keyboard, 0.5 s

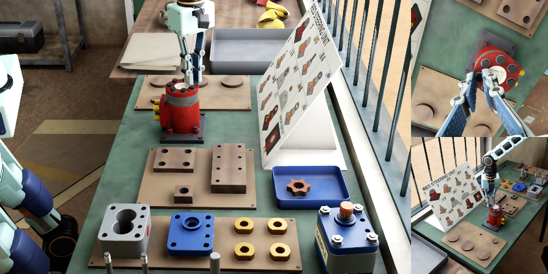R -43 557 1169, -1 100 0, -80 0 -60, 13. Base. Camera 1527, -1 53 85, 100 2 0

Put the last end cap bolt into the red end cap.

> d1 e12 z6
